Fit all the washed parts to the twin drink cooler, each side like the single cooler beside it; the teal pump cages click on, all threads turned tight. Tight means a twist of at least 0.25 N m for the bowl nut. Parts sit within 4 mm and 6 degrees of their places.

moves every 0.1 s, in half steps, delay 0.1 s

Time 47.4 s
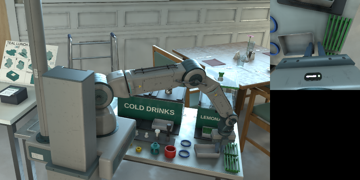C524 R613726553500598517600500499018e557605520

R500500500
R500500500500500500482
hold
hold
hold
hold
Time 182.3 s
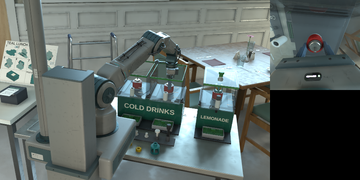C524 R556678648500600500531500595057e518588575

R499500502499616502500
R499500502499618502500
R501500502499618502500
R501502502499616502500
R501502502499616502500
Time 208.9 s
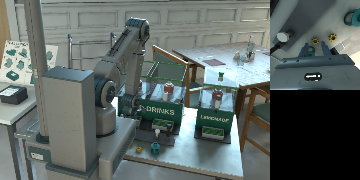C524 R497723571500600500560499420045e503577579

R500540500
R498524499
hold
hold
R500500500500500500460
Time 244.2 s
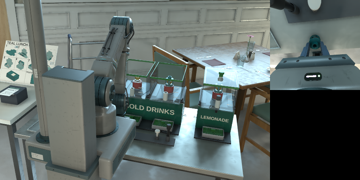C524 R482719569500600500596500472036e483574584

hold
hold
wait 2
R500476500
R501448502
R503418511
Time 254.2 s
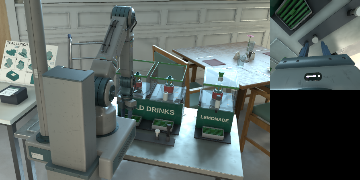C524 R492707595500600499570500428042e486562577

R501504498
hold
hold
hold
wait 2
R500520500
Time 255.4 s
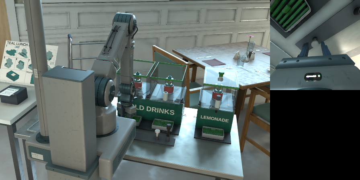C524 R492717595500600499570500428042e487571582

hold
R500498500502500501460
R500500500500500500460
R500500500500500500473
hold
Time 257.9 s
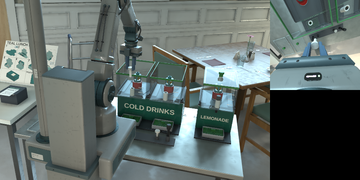C524 R497634619500600500588500453026e478533543

R525486600500482500500
R527508607500484500500
R527526607500486500500
R527532607500486500500
R528538605502486501500
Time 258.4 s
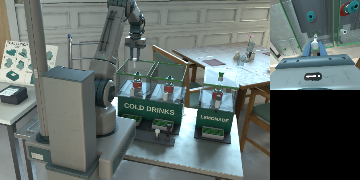C524 R504635645500600499594500466026e485548564

R527538600502488501500
R521538576502492499500
R514534549502496499500
R506520522
hold
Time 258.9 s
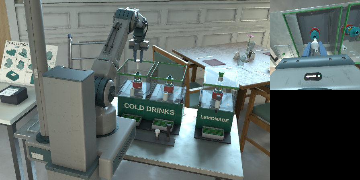C524 R508644661500600500596500472026e488565578

R501500502
R500500500
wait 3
R500514500499500502500
R499528502499500504500
R499534502
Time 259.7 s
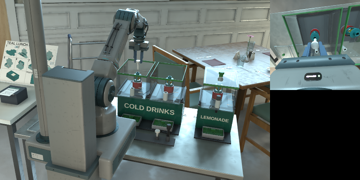C524 R508646662499600500596500472026e489567579

R500528500501500502500
R499524498
R500524500
R500524500
hold
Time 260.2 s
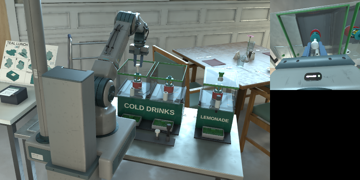C524 R508651662498600501596502472026e489568579

hold
R500524500
R500532500
R499536502
R501534502
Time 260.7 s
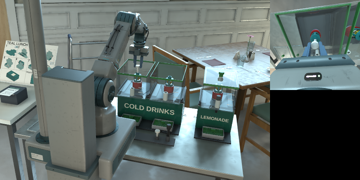C524 R508653662498600501596502472026e490569580

R500518500
R500508500
R500506500
hold
hold
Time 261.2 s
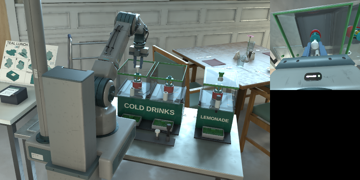C524 R508653662498600501596502472026e489568579

R500506500498500501514
hold
hold
hold
R500486500
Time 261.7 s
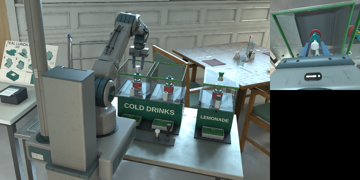C524 R508654662497600500596502472040e490569580

R502470501
R503458490
R503462472501502498500
R506470446501506498500
R510476418500508500500
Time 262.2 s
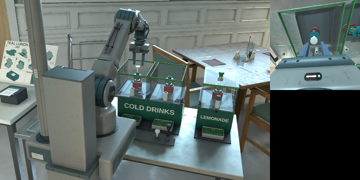C524 R509646657498600500596502470040e489561575

R512480395500510500500
R512482387500512500500
R512484387500514500503
R514488388498514499500
R516498388498514499500
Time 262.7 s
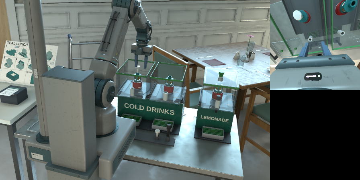C524 R512642629499600501592502460043e487542555

R519512389498516499500
R525534399498518499500
R530556411498518499500
R533574424498518499500
R534586437500518500500
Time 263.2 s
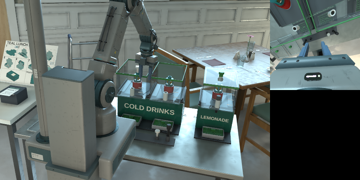C524 R518652605499600500585501447043e488536545

R535594445500516500500
R536598452500516500500
R537598456499516498500
R534598457501514498500
R534600459500512500500
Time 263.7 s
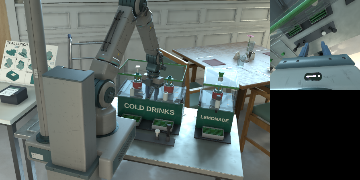C524 R527676592500600500577500436043e498544552

R536600460500512500500
R533600463500512500500
R528602466501512498500
R521592475501508498500
R512574485500504500500
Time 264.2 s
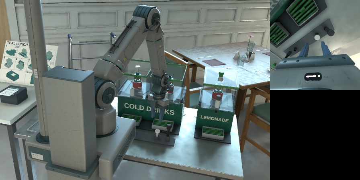C524 R534702583500600500570500429043e513560560

R505546495500502500500
hold
hold
hold
R500500500
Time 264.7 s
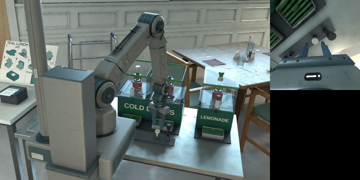C524 R535708582500600500569500428043e516565562

hold
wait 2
R500512500
R500526500
R500534500
R500534500
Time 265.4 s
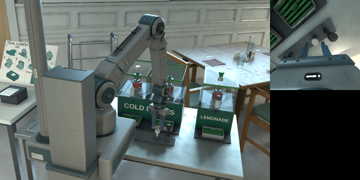C524 R535712582500600500569500428043e518569564

R501532498
R501526498
R500516500
hold
hold
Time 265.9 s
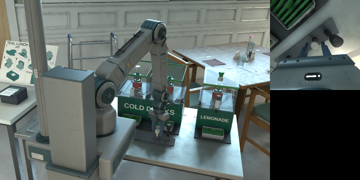C524 R535717582500600500569500428043e519573565

R500500500500500500460
R500500500500500500460
R500500500500500500472
hold
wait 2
R500476500
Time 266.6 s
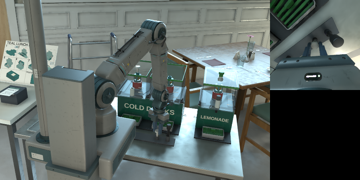C524 R535717582500600500569500428026e519573566

R500452500
R502424501
R500410500
R504396509500496500500
R504390516500492500500
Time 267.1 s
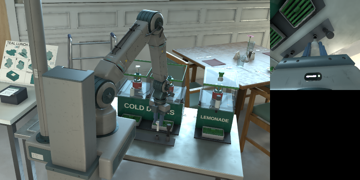C524 R535699583500600500570500428026e512558558

R508388523500490500500
R509390527500490500500
R511392530498488499500
R511392530498486499500e470454457
R512392532500486500500e474460458
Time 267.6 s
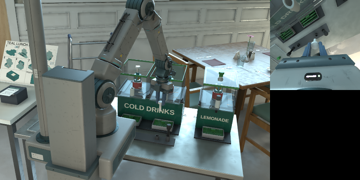C524 R538670590501600500577499436026e502543547

R512392532500486500500
R512392534499484502500
R510394538499484502500
R515398543500484500500
R519404553500482500500
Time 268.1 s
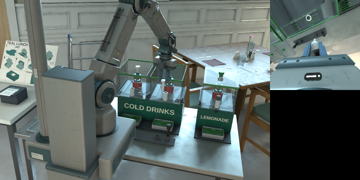C524 R541643599500600500585500447026e496536540

R523426568500480500500
R527452584500480500500
R532484596500482500500
R532508604500484500500
R532524606500486500500
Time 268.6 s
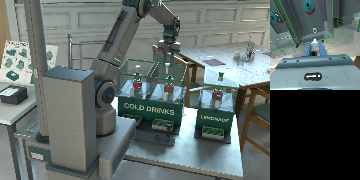C524 R548633620500600499592500461026e502545551

R532532606502486501500
R532536604502488499500
R532538598502488499500
R525536577
R516532550502494501500
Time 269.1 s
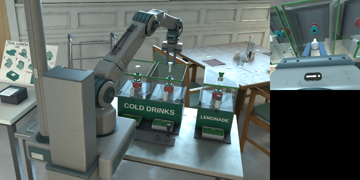C524 R555642645500600499596500471026e511570570

R508518523
hold
R500500500501500498500
hold
R500500500
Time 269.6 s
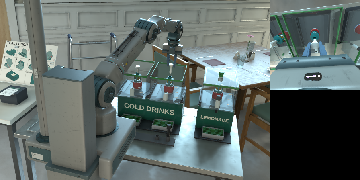C524 R556644648500600500596500473026e511574573

hold
hold
hold
R499514502
R499528502
R499534502
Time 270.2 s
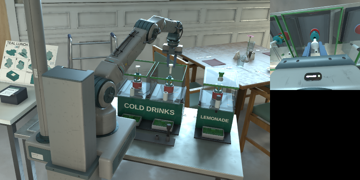C524 R556647648500600500596500473026e511576573

R499528502
R500526500
R500526500
R500522500
hold
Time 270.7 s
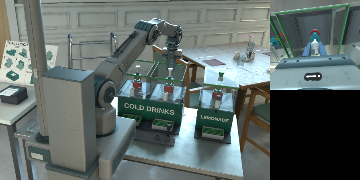C524 R556651648500600500596500473026e512577574

hold
R502522501
R502528501
R502534501
R502532501
R502516501
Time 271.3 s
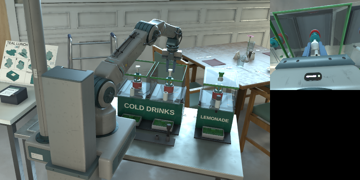C524 R556653648500600500596500473026e512577574

R502506501
R500504500
hold
hold
R502504501498500499514
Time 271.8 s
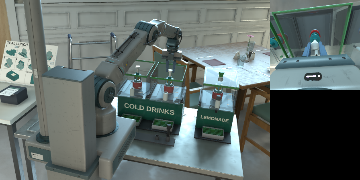C524 R556653648500600500596500473026e512577574

hold
hold
hold
R498488499
R500470500
